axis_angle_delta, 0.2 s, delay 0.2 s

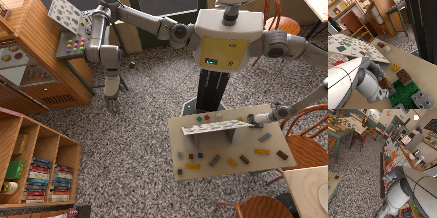R 503 -439 556, 0 0 -100, 100 0 0, 104, tips 9 -10 133, 25 112 135, 6 113 135, -11 113 131. L 239 334 61, 0 0 -100, -23 97 0, 26, tips 15 -30 134, 26 -71 135, 6 -71 135, -11 -46 60. Base. Camera 834 -46 1268, -42 -21 -88, -26 96 -11

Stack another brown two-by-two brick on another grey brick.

right position: 0.0 0.0 0.0
left position: 0.0 0.1 -1.2; rotation: 0.39 0.31 -0.87 0.4; gripper: 1.1; thumb: 0.1 -3.2 -1.2; index: -0.2 1.7 -0.5; middle: -0.1 1.7 -0.7; ring: 0.0 0.1 0.1
base: 0.0 0.0 0.0
